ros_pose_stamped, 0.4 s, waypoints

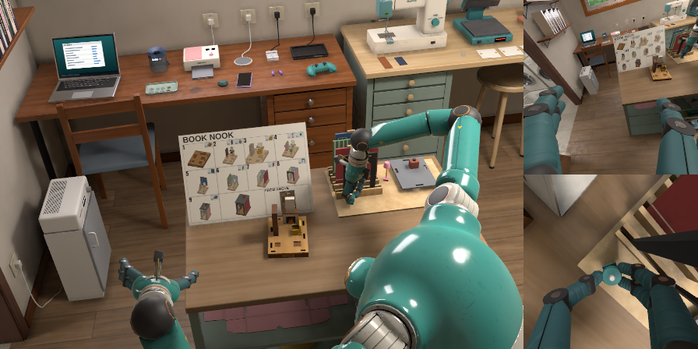R 417 -459 916, 14 -2 -99, -5 -100 1, 18, tips 0 -18 145, 12 17 147, -12 17 146. L 464 360 1271, 62 -66 -43, -78 -56 -26, 126, tips 0 75 145, 12 -74 147, -12 -74 147. Base. Camera -247 941 2152, 47 -65 -59, -83 -55 -7
right_pose: {position: {x: 0.4165, y: -0.4590, z: 0.9159}, orientation: {x: 0.997, y: -0.022, z: 0.072, w: 0.007}}
right_gripper: {position: 0.0184}
right_thumb: {thumb_x: 0.0000, thumb_y: -0.0185, thumb_z: 0.1449}
right_index: {index_x: 0.0115, index_y: 0.0173, index_z: 0.1467}
right_middle: {middle_x: -0.0115, middle_y: 0.0168, middle_z: 0.1465}
left_pose: {position: {x: 0.4638, y: 0.3605, z: 1.2707}, orientation: {x: 0.717, y: -0.446, z: 0.518, w: 0.139}}
left_gripper: {position: 0.1261}
left_thumb: {thumb_x: 0.0000, thumb_y: 0.0751, thumb_z: 0.1454}
left_index: {index_x: 0.0115, index_y: -0.0741, index_z: 0.1465}
left_middle: {middle_x: -0.0115, middle_y: -0.0741, middle_z: 0.1465}
base: {forward: 0.0000, left: 0.0000, turn_left: 0.000}

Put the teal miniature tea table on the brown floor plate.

right_pose: {position: {x: 0.4114, y: -0.4146, z: 0.9359}, orientation: {x: 0.989, y: -0.125, z: 0.080, w: 0.003}}
right_gripper: {position: 0.0044}
right_thumb: {thumb_x: 0.0000, thumb_y: -0.0103, thumb_z: 0.1418}
right_index: {index_x: 0.0115, index_y: 0.0102, index_z: 0.1446}
right_middle: {middle_x: -0.0115, middle_y: 0.0098, middle_z: 0.1444}
left_pose: {position: {x: 0.4629, y: 0.3594, z: 1.2699}, orientation: {x: 0.716, y: -0.447, z: 0.518, w: 0.140}}
base: {forward: 0.0000, left: -0.0001, turn_left: 0.001}
